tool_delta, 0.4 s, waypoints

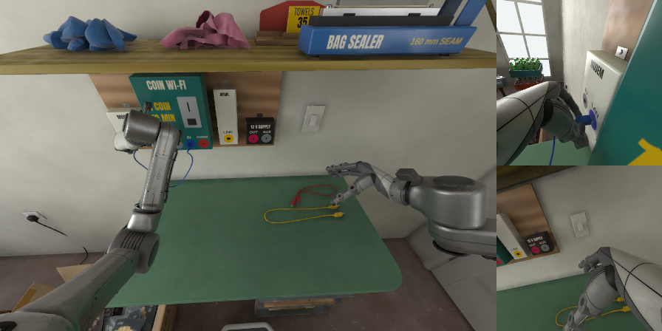R 248 387 348, -71 67 21, 28 0 96, 104, tips 9 -10 133, 25 112 135, 7 113 135, -11 113 131. L -412 395 553, -5 79 61, 100 -1 10, 3, tips 17 -37 121, 20 -63 123, 7 -49 67, -11 -47 60. Base. Head -3 42. Camera 671, 0 67 74, 100 0 0

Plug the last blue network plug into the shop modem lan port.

R500502500500500500500r500500500 L508501509500500500497t502479492i503520488m500501500r500500500 B500500500
